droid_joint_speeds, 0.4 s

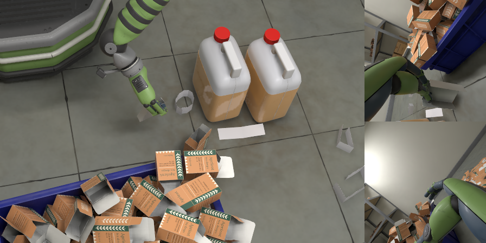R joints 41 82 4 92 -64 -87 69, 644 -251 281, 52 85 9, 83 -53 20, 118, tips 15 -28 141, 23 110 144, 6 110 144. L joints 31 63 24 116 38 -73 -78, 587 356 245, -4 50 -86, -98 -18 -6, 0, tips 15 -36 146, 23 -49 143, 6 -49 143. Torso joints 22. Camera 1466 59 1765, -46 20 -86, 23 97 10

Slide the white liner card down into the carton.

[0.00, 0.00, 0.00, 0.00, 0.00, 0.00, 0.00, 0.00, 0.000, 0.000, 0.000, 0.000, 0.000, 0.000, 0.000, 0.000, 0.000, -0.18, 0.24, -0.22, -0.50, 0.20, -0.39, -0.20, 1.00, 0.000, 0.000, 0.000, 0.000, 0.000, 0.000, 0.000, 0.000, 0.000, 0.000]
